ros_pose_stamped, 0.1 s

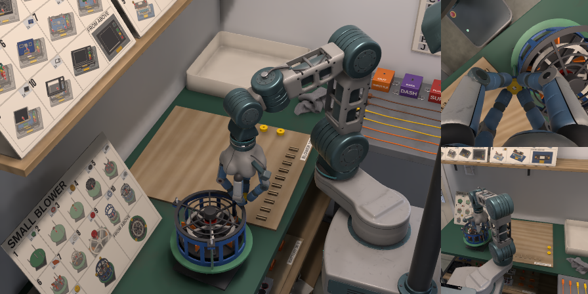R 386 105 1038, 0 1 -100, 99 12 0, 18, tips 0 -19 157, 19 0 158, 0 19 157, -19 0 157. Base. Camera -26 1258 2218, 29 -71 -64, -93 -36 -2
pose: {position: {x: 0.3862, y: 0.1047, z: 1.0384}, orientation: {x: -0.665, y: -0.747, z: -0.001, w: 0.003}}
gripper: {position: 0.0181}
thumb: {thumb_x: 0.0000, thumb_y: -0.0185, thumb_z: 0.1572}
index: {index_x: 0.0186, index_y: 0.0000, index_z: 0.1578}
middle: {middle_x: 0.0000, middle_y: 0.0186, middle_z: 0.1573}
ring: {ring_x: -0.0186, ring_y: 0.0000, ring_z: 0.1568}
base: {forward: 0.0000, left: 0.0000, turn_left: 0.000}

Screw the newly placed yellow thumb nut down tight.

pose: {position: {x: 0.3862, y: 0.1046, z: 1.0383}, orientation: {x: -0.818, y: -0.575, z: 0.002, w: 0.000}}
gripper: {position: 0.0037}
thumb: {thumb_x: 0.0000, thumb_y: -0.0109, thumb_z: 0.1538}
index: {index_x: 0.0054, index_y: 0.0000, index_z: 0.1518}
middle: {middle_x: 0.0000, middle_y: 0.0073, middle_z: 0.1518}
ring: {ring_x: -0.0081, ring_y: 0.0000, ring_z: 0.1516}
